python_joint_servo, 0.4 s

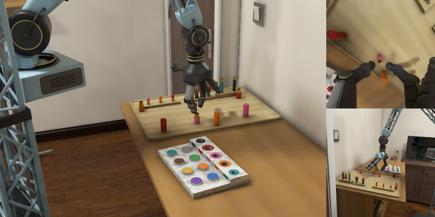R joints 27 40 4 120 -2 17 -40, 580 -213 86, 6 2 -100, 95 31 6, 28, tips 0 -27 176, 30 125 157, 0 25 179, -30 125 157. Torso joints 610. Camera -374 -1220 690, 56 72 -41, 78 -63 -4
arm.servo_j([0.470, 0.703, 0.074, 2.101, -0.032, 0.294, -0.697])
arm.gripper.move(0.028)
arm.move_thumb(0.000, -0.027, 0.176)
arm.move_index(0.030, 0.125, 0.157)
arm.move_middle(0.000, 0.025, 0.179)
arm.move_ring(-0.030, 0.125, 0.157)
torso.move(0.610)

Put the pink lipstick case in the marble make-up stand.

arm.servo_j([0.470, 0.710, 0.074, 2.102, -0.033, 0.283, -0.698])
arm.move_index(0.030, 0.126, 0.156)
arm.move_ring(-0.030, 0.125, 0.156)
